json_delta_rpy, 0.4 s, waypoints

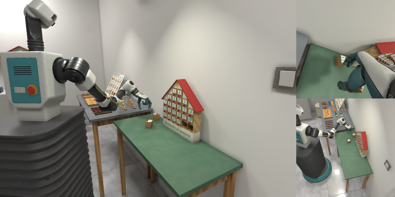R 556 -440 104, -12 -10 -99, 12 -99 9, 53, tips 15 13 125, 24 81 125, 7 81 125, -10 41 66, -21 39 60. Base. Camera -723 -605 506, 96 10 -24, 10 -99 -2

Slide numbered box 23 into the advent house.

{"arm": {"position": {"x": 4.9, "y": -72.7, "z": -8.2}, "rotation": {"roll": 0.1, "pitch": 19.3, "yaw": 20.4}, "grip": 0.56, "thumb": {"thumb_x": 0.5, "thumb_y": 0.2, "thumb_z": 0.0}, "index": {"index_x": 0.0, "index_y": -0.2, "index_z": 0.0}, "middle": {"middle_x": 0.0, "middle_y": 0.7, "middle_z": 0.0}, "ring": {"ring_x": 0.0, "ring_y": 0.0, "ring_z": -0.5}, "little": {"little_x": -0.6, "little_y": 0.1, "little_z": -0.5}}, "base": {"forward": -0.1, "left": 0.0, "turn_left": 0.0}}
